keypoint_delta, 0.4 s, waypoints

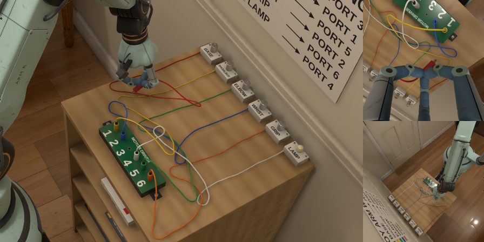R 28 1106 929, 18 98 -11, -63 20 75, 1, tips 0 -8 132, 7 4 129, -7 6 133. Base. Camera 1249, 9 80 60, 99 -11 0

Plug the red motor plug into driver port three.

R439526422584459499599463496t500505497i498499499m506494494 B500500500
